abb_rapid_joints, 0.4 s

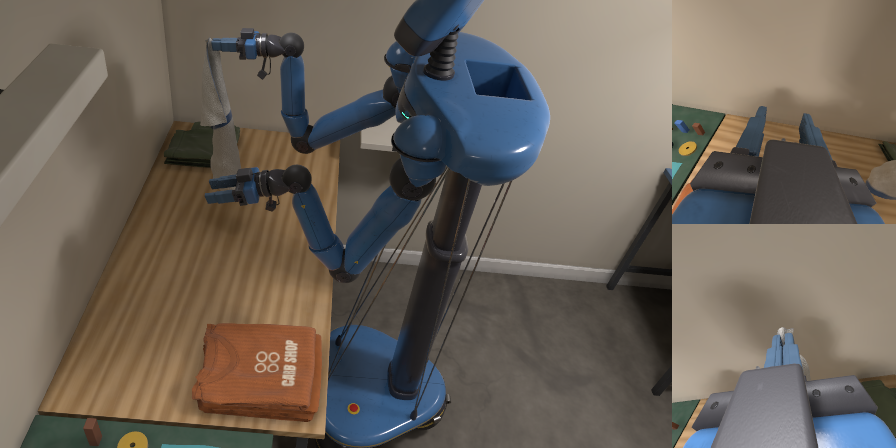R joints 9 45 130 8 -91 -1, 644 -270 722, 100 -1 -10, -1 -100 0, 5. L joints -6 15 143 -6 -84 2, 577 189 538, 96 0 -28, 1 -100 0, 49. Torso joints 796. Base. Camera 323 1342 1479, -5 -75 -66, -99 -2 10
T_ROB_R: MoveAbsJ [8.6,45.1,130.4,7.8,-91.0,-0.8], vmax, fine, tool0;
T_ROB_R: g_MoveTo 4.8;
T_ROB_L: MoveAbsJ [-5.5,15.1,142.8,-5.6,-84.0,2.4], vmax, fine, tool0;
T_ROB_L: g_MoveTo 48.7;
Set_torso [796.3];
Set_base [0.0,0.0,0.0];

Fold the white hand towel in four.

T_ROB_R: g_MoveTo 6.5;
Set_base [-0.1,-0.2,0.0];
